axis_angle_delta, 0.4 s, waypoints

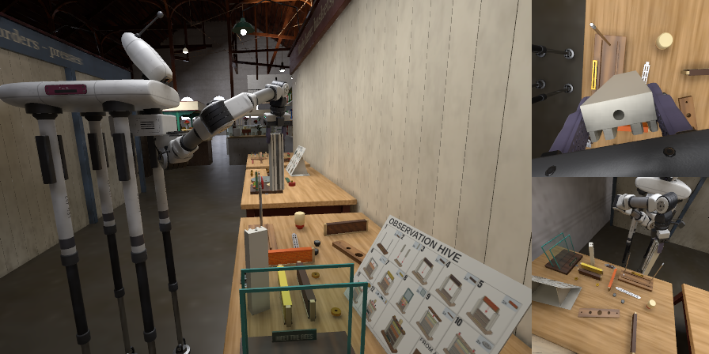R 683 73 489, -8 27 -96, 95 31 1, 60. Base. Camera 586 -1176 560, 4 98 -19, 100 -4 -3

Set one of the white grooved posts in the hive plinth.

position: -7.7 9.6 8.5; rotation: 0.07 0.05 -1.00 18.1; gripper: 4.0
base: 0.0 0.0 0.0
